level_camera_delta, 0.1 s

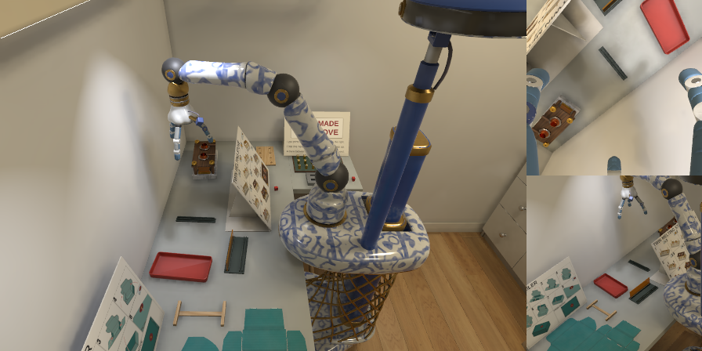R -255 586 916, 1 100 -1, -95 1 -33, 142, tips 0 -82 147, 71 41 147, -71 41 147. Base. Camera 993, 1 62 78, 100 -1 0

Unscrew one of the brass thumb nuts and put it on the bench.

R501505554500518500500 B500500500
